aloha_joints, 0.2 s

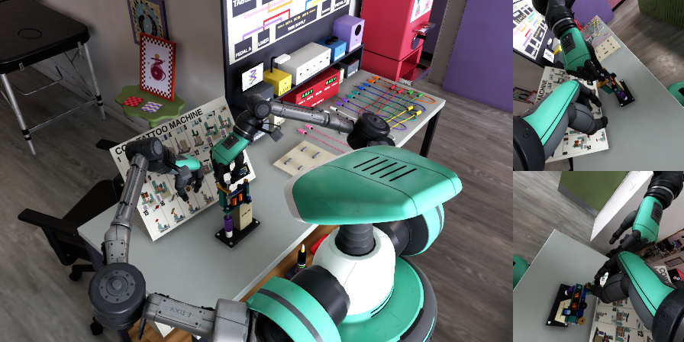R joints 92 48 -67 103 108 -74 -24, 463 -75 1120, 1 4 -100, 19 98 4, 4, tips 15 34 124, 16 60 125, 7 45 65, -10 43 58, -22 41 52. L joints 110 38 -87 89 122 -71 -34, 488 36 1141, 0 0 -100, -9 100 0, 12, tips 15 -28 124, 15 -66 126, 7 -43 74, -10 -41 66, -21 -39 59. Torso joints 274. Base. Camera -223 566 1950, 51 -56 -65, -74 -67 0
[1.925, 0.661, -1.518, 1.551, 2.126, -1.240, -0.587, 0.13, 0.015, -0.028, 0.124, 0.015, -0.066, 0.126, 0.007, -0.043, 0.074, -0.010, -0.041, 0.066, -0.021, -0.039, 0.059, 1.613, 0.843, -1.176, 1.791, 1.893, -1.291, -0.421, 0.04, 0.015, 0.034, 0.124, 0.016, 0.060, 0.125, 0.007, 0.045, 0.065, -0.010, 0.043, 0.058, -0.022, 0.041, 0.052, 0.274, 0.000, 0.000, 0.000]

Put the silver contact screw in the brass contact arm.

[1.925, 0.660, -1.518, 1.551, 2.126, -1.241, -0.587, 0.13, 0.015, -0.028, 0.124, 0.015, -0.066, 0.126, 0.007, -0.043, 0.074, -0.010, -0.041, 0.066, -0.021, -0.039, 0.059, 1.609, 0.844, -1.178, 1.795, 1.890, -1.287, -0.421, 0.00, 0.016, 0.040, 0.122, 0.017, 0.054, 0.123, 0.007, 0.045, 0.065, -0.010, 0.043, 0.058, -0.022, 0.041, 0.053, 0.274, 0.000, 0.000, 0.000]
